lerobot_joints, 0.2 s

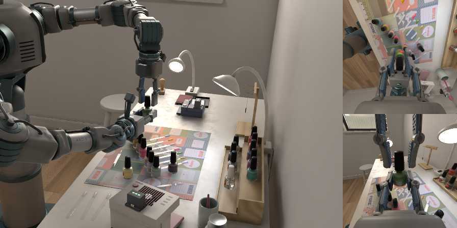R joints 61 56 -87 109 27 19 -146, 495 -71 176, 39 92 -2, 92 -39 2, 30. L joints 102 4 -94 78 -80 88 -40, 495 -72 224, -1 -1 -100, 92 -40 -1, 34. Torso joints 324. Base. Camera 601 -1226 684, -2 92 -40, 100 4 4
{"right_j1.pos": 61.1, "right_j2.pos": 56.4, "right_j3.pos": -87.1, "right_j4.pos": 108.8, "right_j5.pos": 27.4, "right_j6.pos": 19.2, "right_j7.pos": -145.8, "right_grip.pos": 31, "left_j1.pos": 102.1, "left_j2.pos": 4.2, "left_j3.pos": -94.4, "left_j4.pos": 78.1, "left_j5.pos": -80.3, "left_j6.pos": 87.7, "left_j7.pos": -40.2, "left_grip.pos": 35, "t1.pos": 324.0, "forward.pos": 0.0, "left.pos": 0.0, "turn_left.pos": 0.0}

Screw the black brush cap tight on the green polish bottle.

{"right_j1.pos": 61.1, "right_j2.pos": 56.5, "right_j3.pos": -87.1, "right_j4.pos": 108.8, "right_j5.pos": 27.4, "right_j6.pos": 19.3, "right_j7.pos": -145.8, "right_grip.pos": 0, "left_j1.pos": 103.0, "left_j2.pos": 3.9, "left_j3.pos": -95.5, "left_j4.pos": 78.2, "left_j5.pos": -79.4, "left_j6.pos": 87.1, "left_j7.pos": -14.1, "left_grip.pos": 35, "t1.pos": 324.0, "forward.pos": 0.0, "left.pos": -0.1, "turn_left.pos": 0.0}
